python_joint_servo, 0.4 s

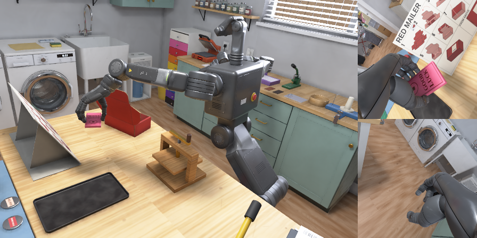R joints 78 81 -70 135 66 -61 39, 406 -261 919, 5 1 -100, 94 34 5, 26, tips 15 19 125, 15 75 126, 6 44 74, -10 40 66, -21 39 60. L joints 64 131 -61 106 82 -62 40, 205 696 1025, -9 7 -99, -57 -82 -1, 53, tips 15 -12 125, 21 -80 125, 4 -80 125, -12 -76 121, -28 -76 109. Torso joints 230. Base. Camera -630 1173 1522, 57 -68 -46, -73 -68 10
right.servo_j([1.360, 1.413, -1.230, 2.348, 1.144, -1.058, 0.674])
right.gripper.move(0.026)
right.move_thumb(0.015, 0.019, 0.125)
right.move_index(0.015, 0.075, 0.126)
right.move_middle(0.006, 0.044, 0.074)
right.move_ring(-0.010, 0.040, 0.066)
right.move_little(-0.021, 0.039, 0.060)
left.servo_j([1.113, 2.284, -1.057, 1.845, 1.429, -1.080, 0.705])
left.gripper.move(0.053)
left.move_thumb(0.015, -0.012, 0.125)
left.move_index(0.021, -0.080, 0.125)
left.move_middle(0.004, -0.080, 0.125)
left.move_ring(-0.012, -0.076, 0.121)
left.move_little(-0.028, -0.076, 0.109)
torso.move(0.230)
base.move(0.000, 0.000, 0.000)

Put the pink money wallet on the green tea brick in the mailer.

right.servo_j([1.360, 1.414, -1.230, 2.348, 1.145, -1.056, 0.674])
right.move_index(0.015, 0.075, 0.125)
right.move_middle(0.006, 0.043, 0.074)
right.move_little(-0.021, 0.039, 0.059)
left.servo_j([1.053, 2.256, -0.776, 2.035, 1.523, -1.222, 0.751])
left.gripper.move(0.038)
left.move_thumb(0.016, -0.030, 0.122)
left.move_index(0.021, -0.069, 0.124)
left.move_middle(0.004, -0.073, 0.124)
left.move_ring(-0.012, -0.076, 0.122)
